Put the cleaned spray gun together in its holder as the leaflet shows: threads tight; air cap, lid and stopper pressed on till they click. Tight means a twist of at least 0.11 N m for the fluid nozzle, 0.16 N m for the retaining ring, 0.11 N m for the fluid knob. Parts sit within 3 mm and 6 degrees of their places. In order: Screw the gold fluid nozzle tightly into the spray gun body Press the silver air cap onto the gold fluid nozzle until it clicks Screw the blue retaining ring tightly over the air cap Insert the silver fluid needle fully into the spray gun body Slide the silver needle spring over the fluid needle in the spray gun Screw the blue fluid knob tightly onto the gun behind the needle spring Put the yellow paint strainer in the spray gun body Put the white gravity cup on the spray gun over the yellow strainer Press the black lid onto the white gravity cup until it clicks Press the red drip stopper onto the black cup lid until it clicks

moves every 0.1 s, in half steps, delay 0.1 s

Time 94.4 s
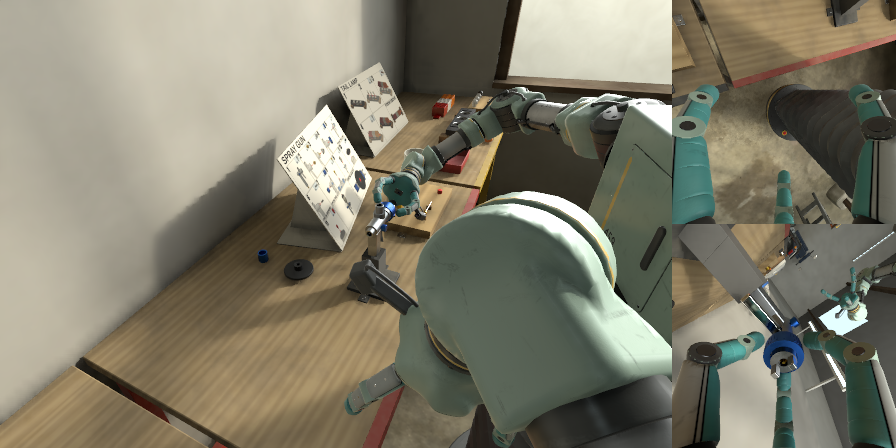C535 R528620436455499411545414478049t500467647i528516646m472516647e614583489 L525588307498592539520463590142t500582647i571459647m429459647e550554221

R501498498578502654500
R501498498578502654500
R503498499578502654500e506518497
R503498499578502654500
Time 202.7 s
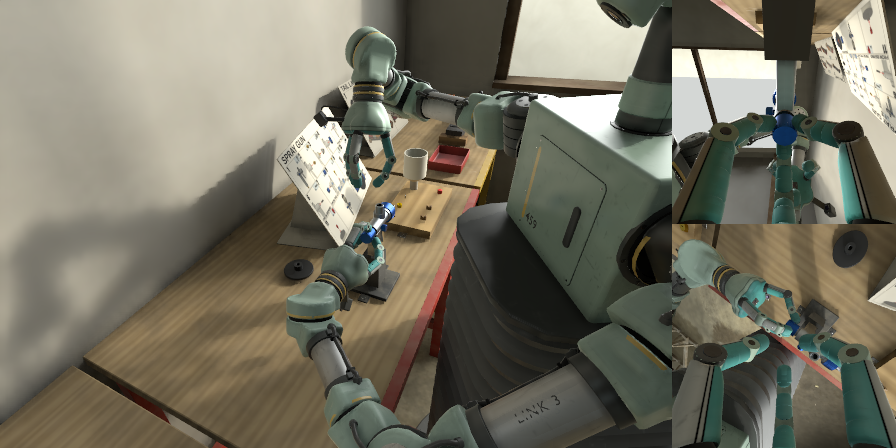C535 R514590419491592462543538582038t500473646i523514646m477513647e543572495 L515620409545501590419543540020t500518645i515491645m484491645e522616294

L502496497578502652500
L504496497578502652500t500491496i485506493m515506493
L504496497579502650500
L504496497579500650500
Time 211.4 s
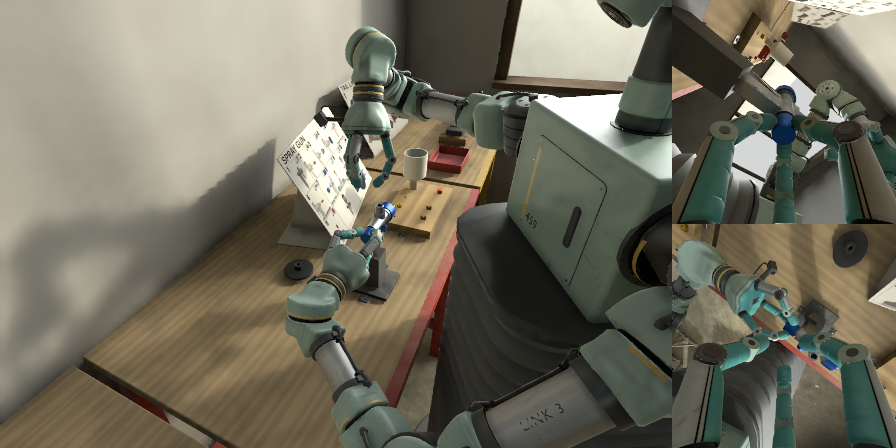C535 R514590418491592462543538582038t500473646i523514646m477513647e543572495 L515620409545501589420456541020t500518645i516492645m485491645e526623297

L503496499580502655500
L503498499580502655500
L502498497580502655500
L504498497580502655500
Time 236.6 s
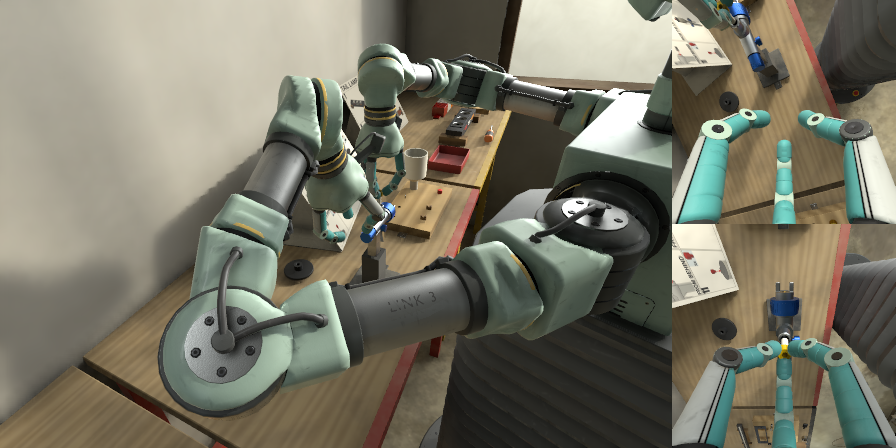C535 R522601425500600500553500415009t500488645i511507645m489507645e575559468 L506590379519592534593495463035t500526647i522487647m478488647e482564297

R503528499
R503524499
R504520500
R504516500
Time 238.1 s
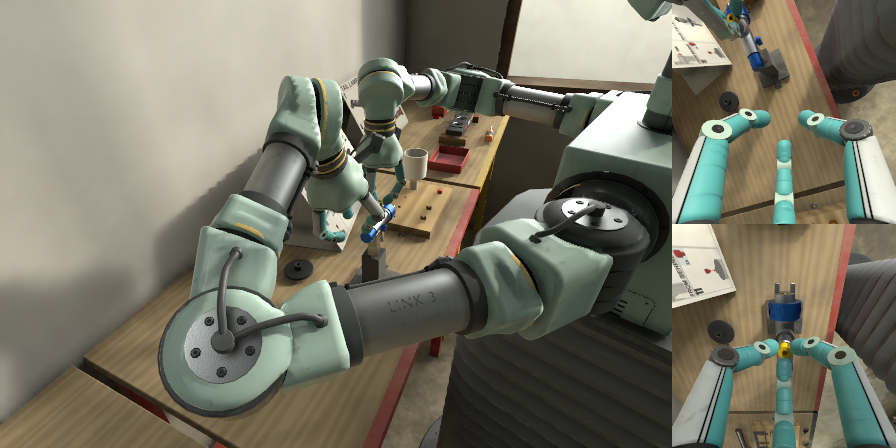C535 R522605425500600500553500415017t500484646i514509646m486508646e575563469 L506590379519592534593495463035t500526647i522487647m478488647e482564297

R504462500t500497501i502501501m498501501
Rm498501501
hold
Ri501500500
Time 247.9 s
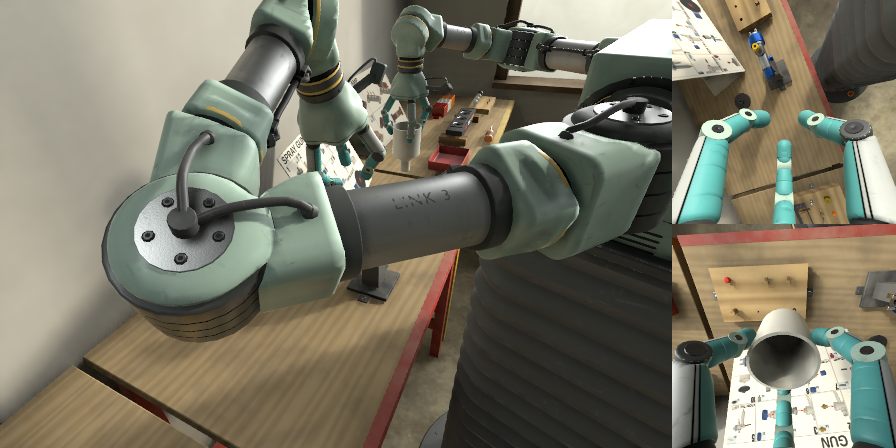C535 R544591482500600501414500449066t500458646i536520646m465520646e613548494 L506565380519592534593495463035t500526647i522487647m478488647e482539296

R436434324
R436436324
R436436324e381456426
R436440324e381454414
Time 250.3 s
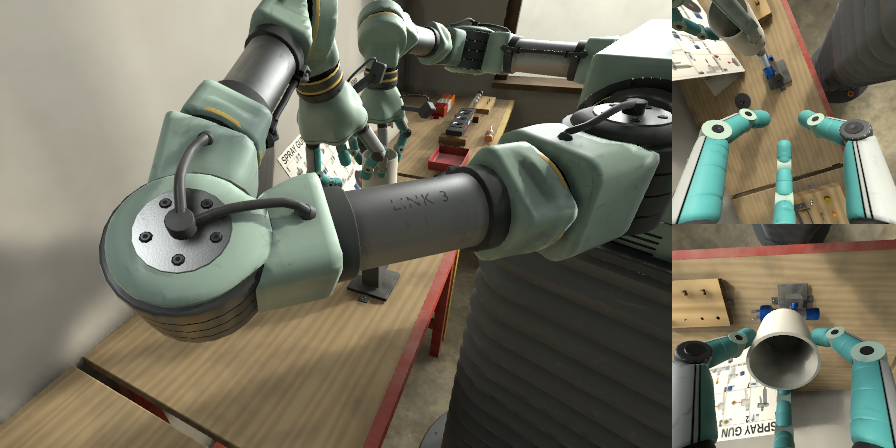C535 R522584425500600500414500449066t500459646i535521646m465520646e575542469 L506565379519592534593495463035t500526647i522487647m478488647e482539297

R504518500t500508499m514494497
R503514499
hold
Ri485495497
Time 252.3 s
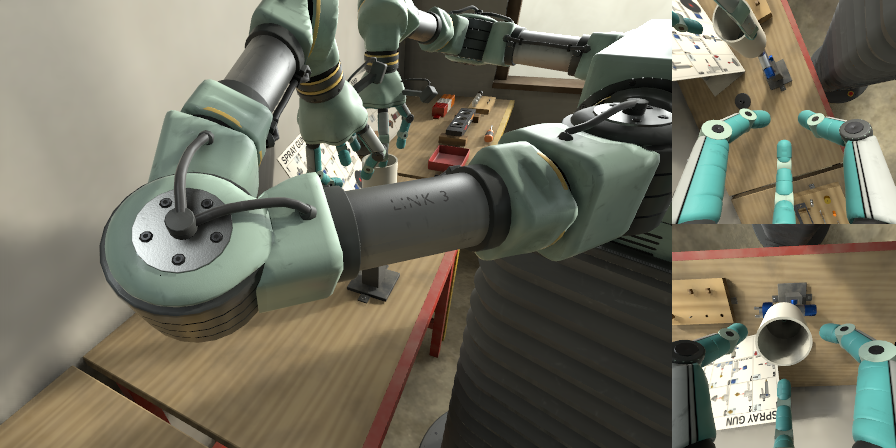C535 R522577425499600500414499449087t500448646i544526647m456526647e575536469 L506565379519592534593495463035t500526647i522487647m478488647e482539297

R504496500
hold
R506492501499500502500 L503500504498498499500t500499500i499501500m501500500
R517470507497500505500 L493518517493484496500
R532442516495500509500 L481544538488466493500
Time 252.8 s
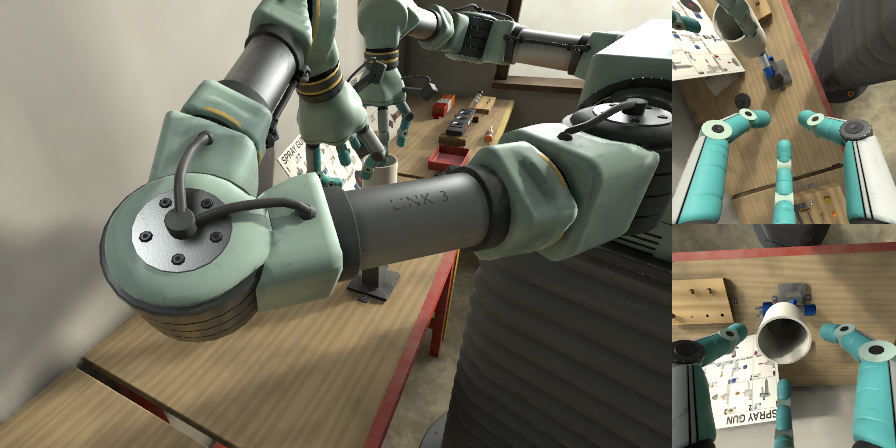C535 R522576425499600500414499449087t500448646i544526647m456526647e575536469 L506565380519592534593495463035t500526647i522487647m478488647e482539297

R561414534493500512500 L465578565479442488500
R591398554489500515500 L452606590472422484500
R622410573487500518500 L441624605468408484500i501500500
R644432586486500520500 L437634612466402483500
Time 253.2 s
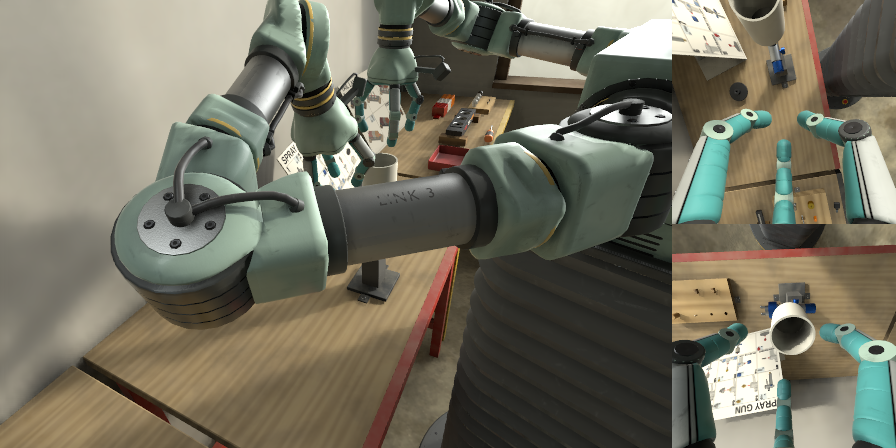C535 R528566429494600497414493449087t500448646i544526647m456526647e581532475 L502574387517594530598487486033t500525647i521488647m479488647e480542304

R658460594486500520500e662536600 L436636613467398486500
R666478596486500520500 L434638612467396489500
R669492595486500520500 L435640611470394492500
R669502595488500521500 L434640610471392495500
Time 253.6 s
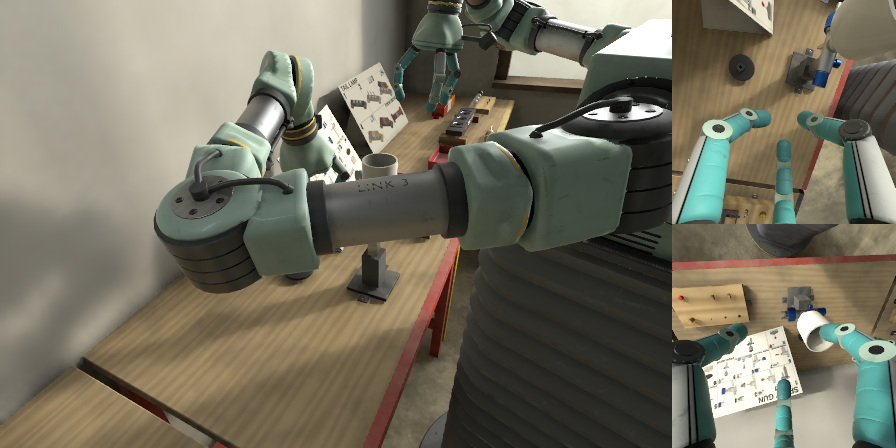C535 R549558442484598489416480450087t500448646i544526647m456526647e603534490 L491594403513597521591480537034t500525647i522488647m479488647e477551322

R669514595488500521500 L435642608473392499500
R663526594487500518500 L435642608474392501500
R639536579489500515500 L438646605475392504500
R609542559491500511500 L443646597478394506500
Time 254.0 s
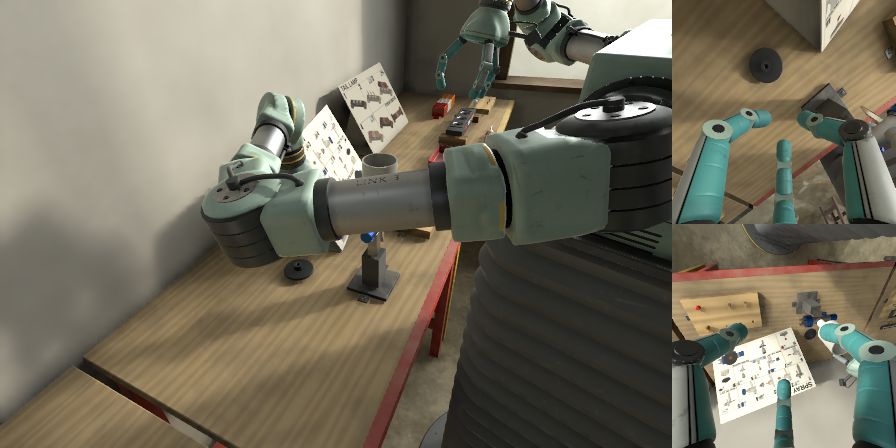C535 R573559457472595483419468452087t500448646i544526647m456526647e636544499 L481615419507599511557487581034t500525647i522488647m479488647e480561342

R567534536 L458636570482406508500
R534520517498500503500 L472616542487424507500
L485578519492450507500
hold
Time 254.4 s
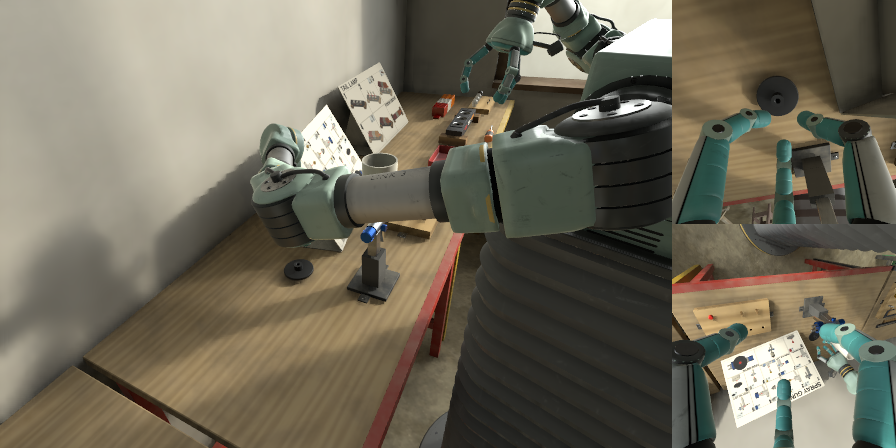C535 R587565465468592479420461453087t500448646i544526647m456526647e658551497 L474636432502600502511498599034t500525647i522488647m479488647e488570362

L498516499
hold
hold
hold
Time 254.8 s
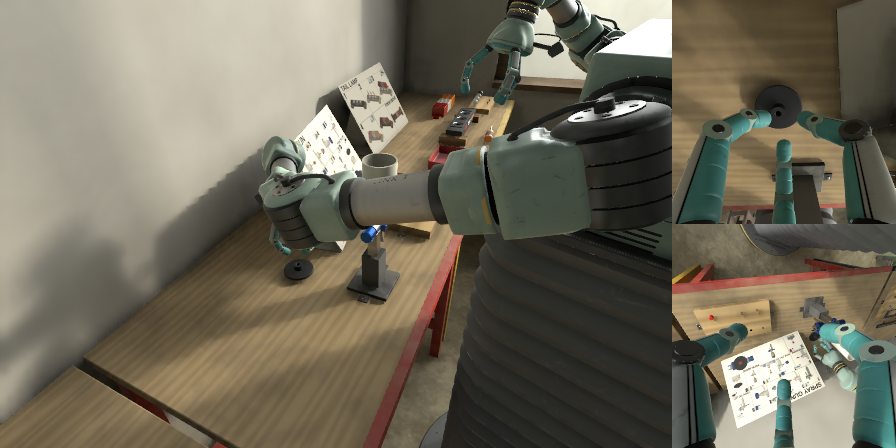C535 R587565465468592479421462453087t500448646i544526647m456526647e659551497 L472642433500600500499500600034t500525647i522488647m479488647e490573365

hold
L499498497
R498498495
R497498494
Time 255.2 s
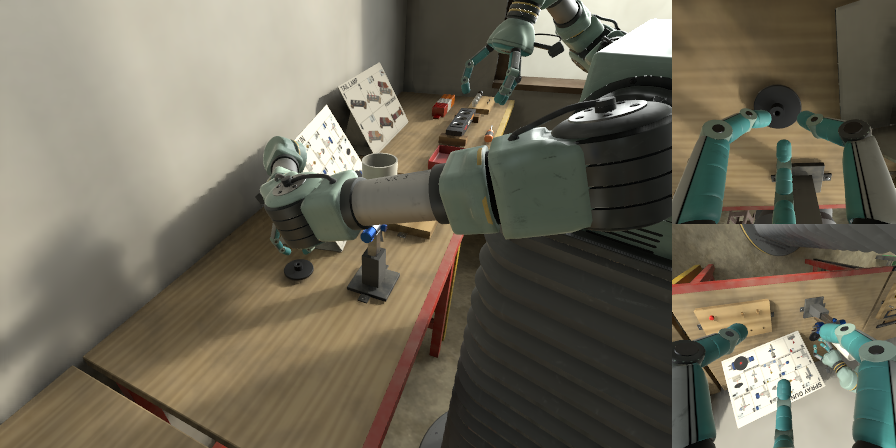C535 R587565465468592479421462453087t500448646i544526647m456526647e659551497 L473642433500600500499500600034t500525647i522488647m479488647e490573365

hold
R498498495
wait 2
L500514491
L500530484
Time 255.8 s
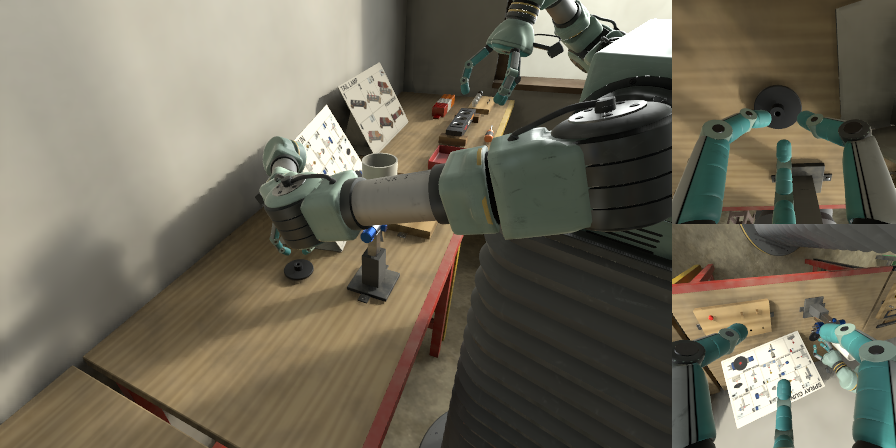C535 R586565465468592479421462453087t500448646i544526647m456526647e659551497 L473642433500600500499500600034t500525647i522488647m479488647e490573365

L499542481
L499542481
L499540486
L500540491e518528505
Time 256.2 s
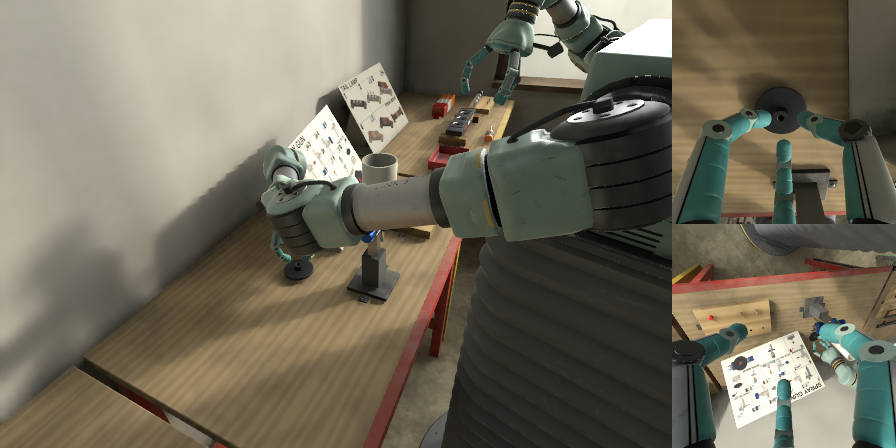C535 R586565465468592479421462453087t500448646i544526647m456526647e659551497 L472647431500600500499500600034t500525647i522488647m479488647e491576364

L501536494e519528511
L502532497
L500520496
hold
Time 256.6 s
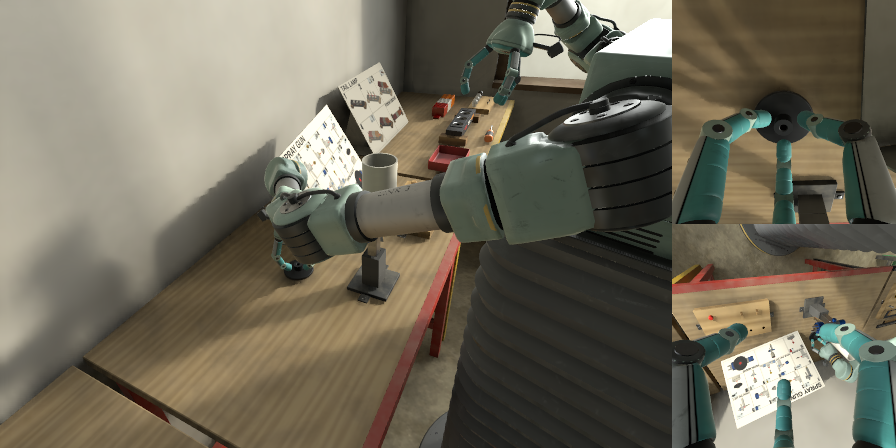C535 R586565465468592479421462453087t500448646i544526647m456526647e659551497 L472653430500600500499500600034t500525647i522488647m479488647e493580364

hold
Lm499500500
Li499499500
hold
Lt500496500i496501500m503502500
Lt500495500i496502500
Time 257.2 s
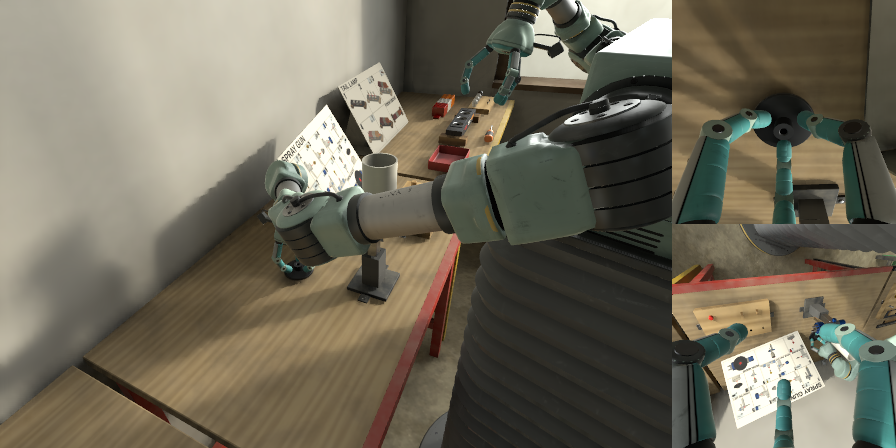C535 R586565465468592479421462453087t500448646i544526647m456526647e659551497 L472654430500600500499500600034t500525646i522488646m479488646e493581364

L502500497t500495500i496502500m504502500
L502498497t500495500i496503500m504502500
L502492497t500495500i496503500m504502500
L500486496t500499500i499501500m501500500
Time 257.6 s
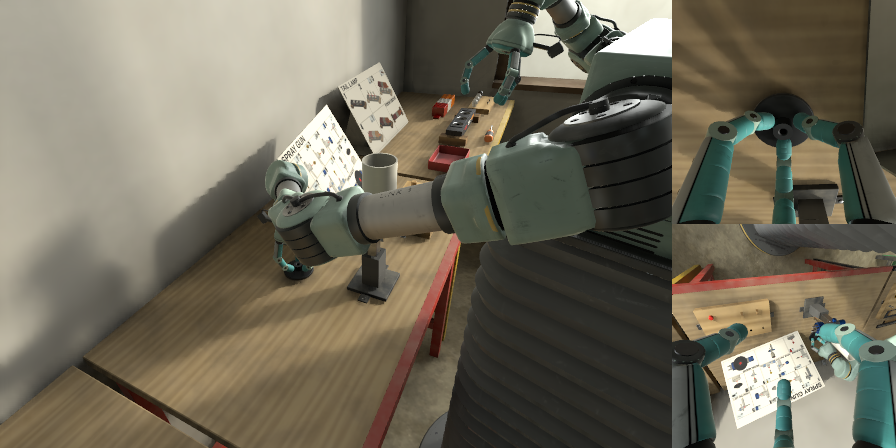C535 R586565465468592479421462453087t500448646i544526647m456526647e659551497 L472654430500600500499500600023t500519647i517490647m483490646e493581364

L500476496t500494497i492505496m508505496
L500466496t500490495i487507493m513507493
L502462497t500493497i491505496m509505496
L502468497t500492497i490505496m509506496
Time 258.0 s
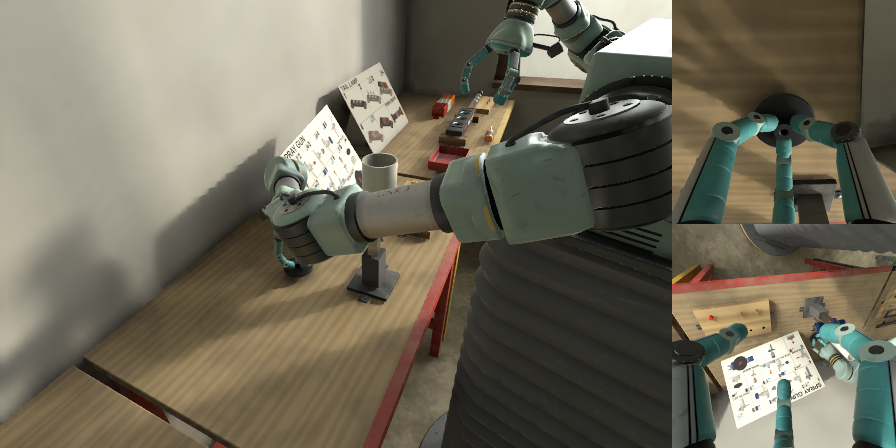C535 R586565465468592479421462453087t500448646i544526647m456526647e659551497 L472651430500600500499500600017t500516646i514492645m486491645e493580363

Lt500492497i490505495m510507495
hold
Lm509506496
Lt500493497i492504496m509505496
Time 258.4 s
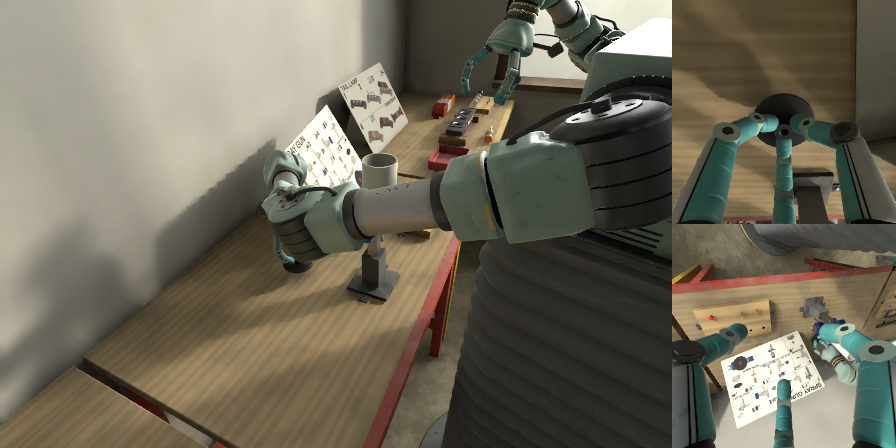C535 R586565465468592479421462453087t500448646i544526647m456526647e659551497 L472648430500600500499500600017t500516646i514492646m485492646e491578363

Lm508505496
L500492496t500494497i494504497
L502466497501504498500m507505496
L503430495501508498500t500495498
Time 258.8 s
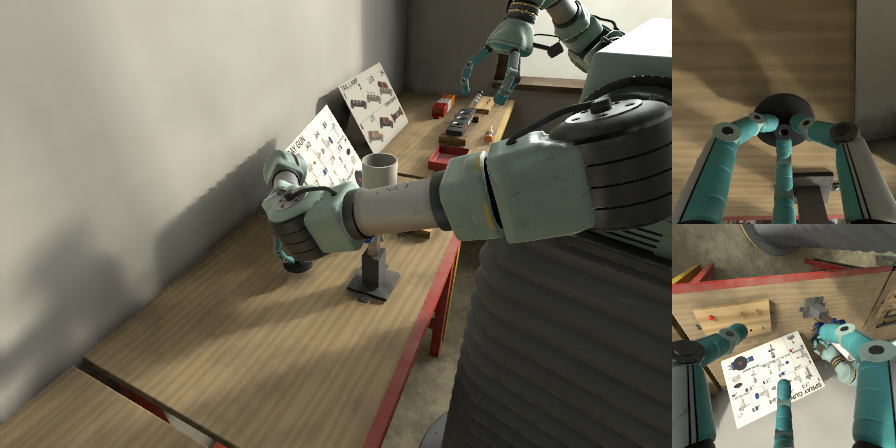C535 R586565465468592479421462453087t500448646i544526647m456526647e659551497 L472648430500600500499500600017t500516646i514492646m485491646e491578363

L511380497500514500500i494503497m507504497
L519342495500520500500t500494498i493503497
L529316493500522500500
L534304492500524500500t500493497i492504496m508505496e469390494
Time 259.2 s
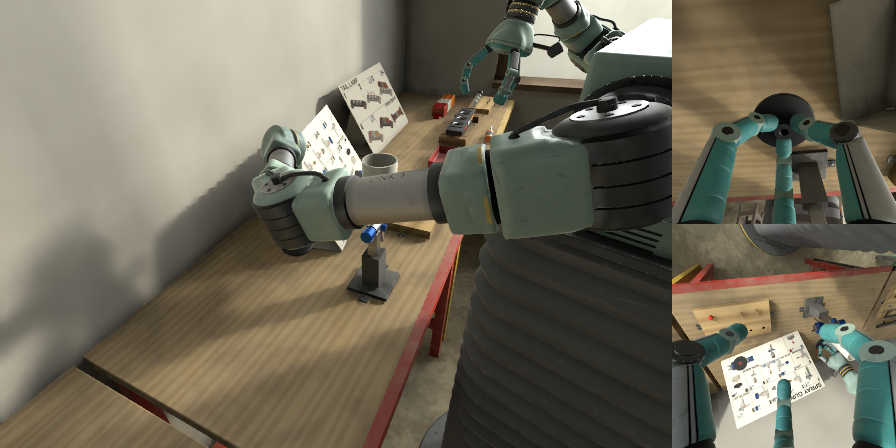C535 R586565465468592479421462453087t500448646i544526647m456526647e659551497 L474632430500600500506500600017t500516646i514492646m485491646e487570361

L540300490498524499500i492505496m509506495
L542300491498526499500
L546300492498526499500
L549302491500526500500
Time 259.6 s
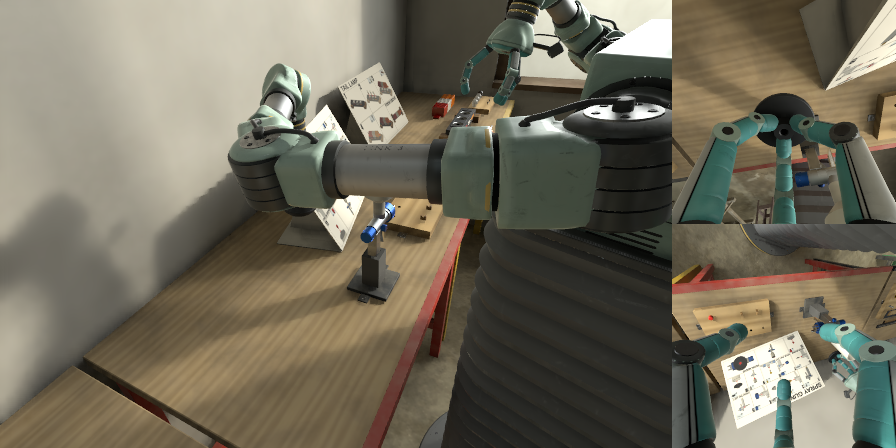C535 R586565465468592479421462453087t500448646i544526647m456526647e659551497 L479603430499600500518500598017t500516646i514492646m486491646e483553359

L560304490500526500500
L576314488498526499500i492504496m508505496e515380513
L607346485498526499500
L639388482498524499500
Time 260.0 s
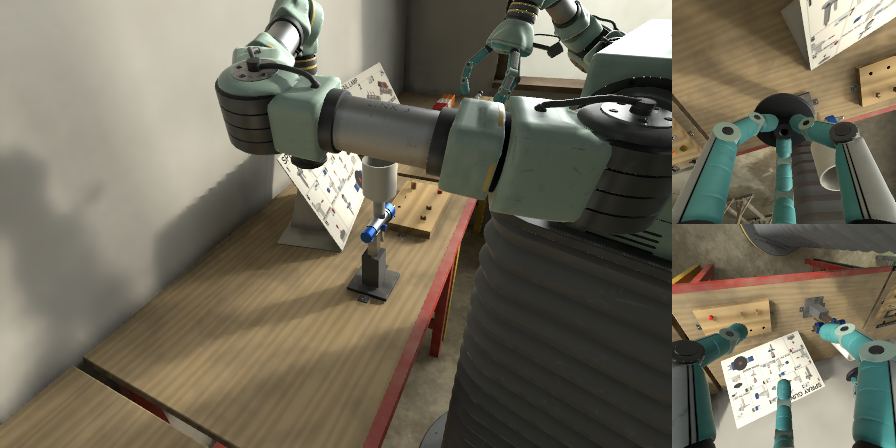C535 R586565465468592479421462453087t500448646i544526647m456526647e659551497 L488575429499600500531500595017t500516646i514492646m486491646e483533360

L668440480498524499500
L677484478500524500500
L650522482501522498500
L610544484501518498500
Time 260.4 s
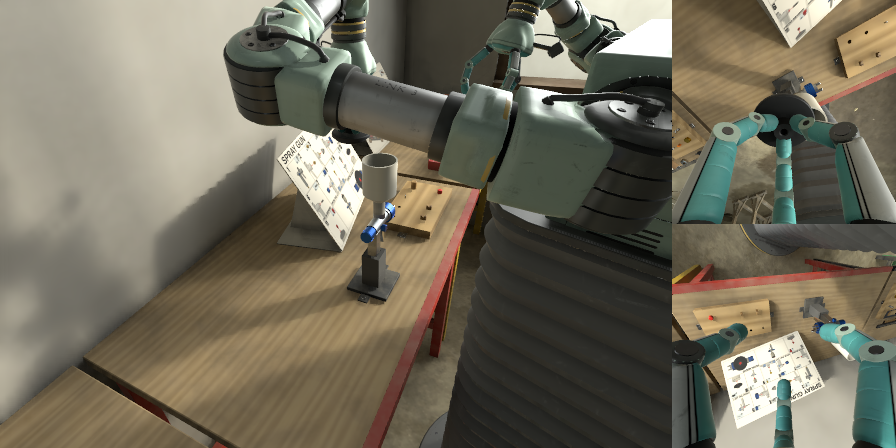C535 R586565465468592479421462453087t500448646i544526647m456526647e659551497 L512565427499600500543500590017t500516646i514492646m486491646e486526364

L561540489
L530526492
hold
hold
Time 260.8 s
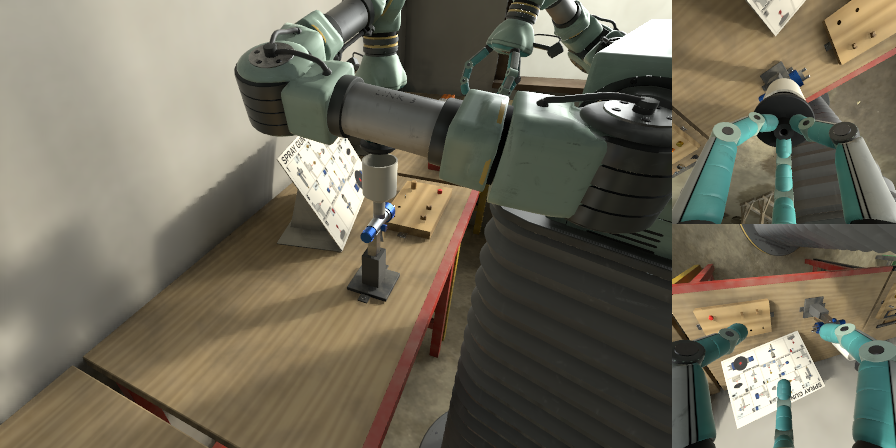C535 R586565465468592479421462453087t500448646i544526647m456526647e658551497 L522570426500600500549500587017t500516646i514492646m486491646e487531368

hold
hold
L501512494497500496500
L501526494497500494500
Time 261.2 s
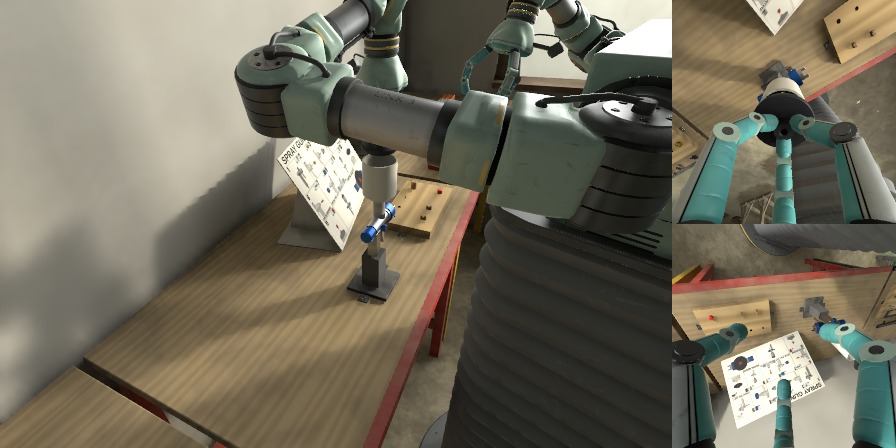C535 R586565465468592479421462453087t500448646i544526647m456526647e658551497 L523571426500600500549500587017t500516646i514492646m486491646e487532368

L499534493e495538497
L499532493e497536501
L501526494
L500518496
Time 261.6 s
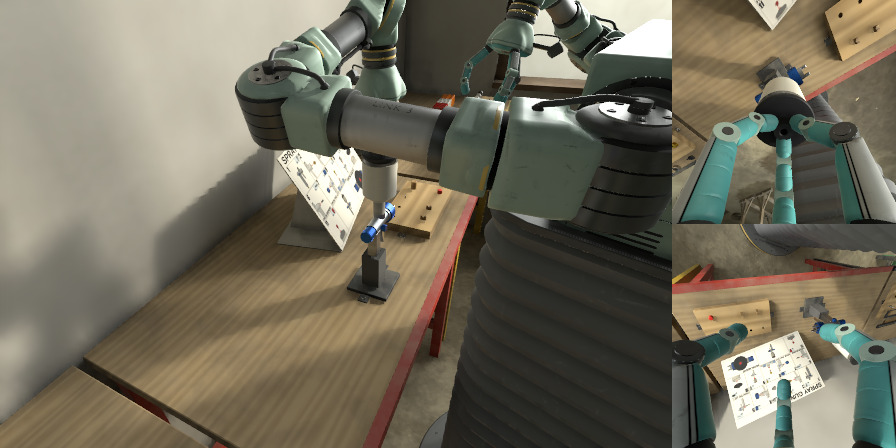C535 R586565465468592479421462453087t500448646i544526647m456526647e658551497 L523576425503600499549500587017t500516646i514492646m486491646e486536368

L502512497
hold
hold
hold
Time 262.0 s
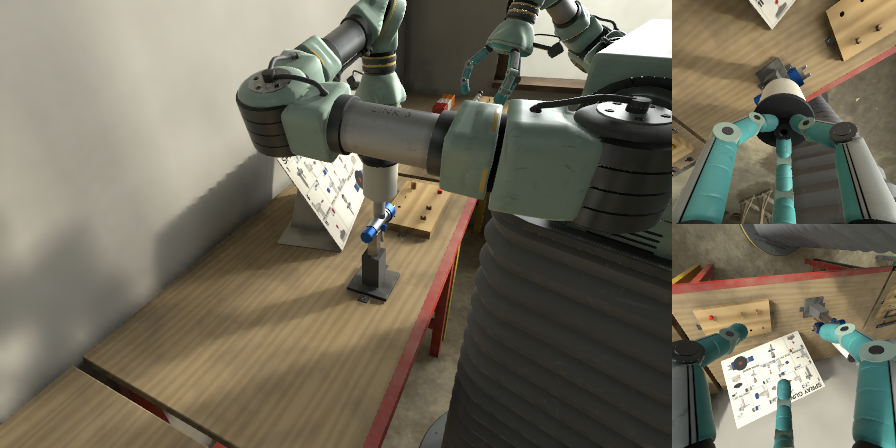C535 R586565465468592479421462453087t500448646i544526647m456526647e658551497 L523578425503600499549500587017t500516646i514492646m486491646e486538368

L500504496
L500508496m508506496
L500512496
L500516496
L500518496t500492496m509507495
L500518496i491505496m510507495
Lt500491496i490506495m511508494
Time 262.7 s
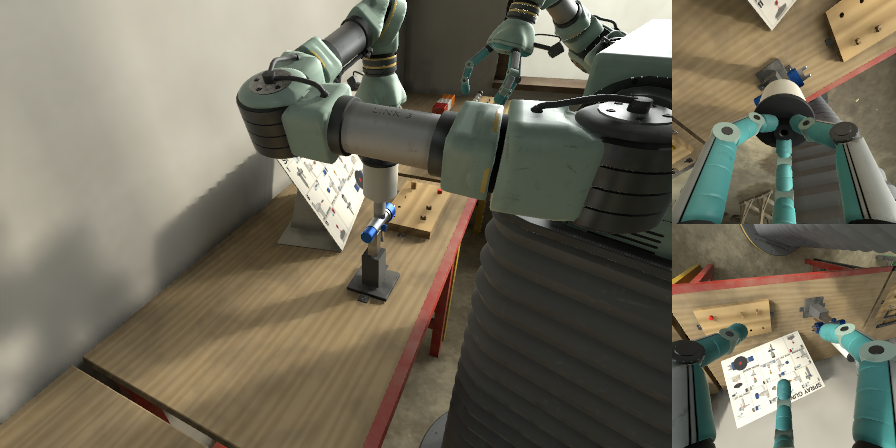C535 R587565465468592479421462453087t500448646i544526647m456526647e658551497 L523578425502600500549499587017t500516646i514492645m485491646e486539368

Lt500490495i487507493m513508493
Lt500489495i486508493m514508492
Lt500488495i485508493m515509492
Lt500487494i484509491m516509491
Lm516510491
Lt500490496i488507494m512507494
L500508496t500497499i496502498m504503498
L500502496t500501500i501500500m499500500
L500498496t500503500i502499500m498499500
Lt500504500i503498500m497498500
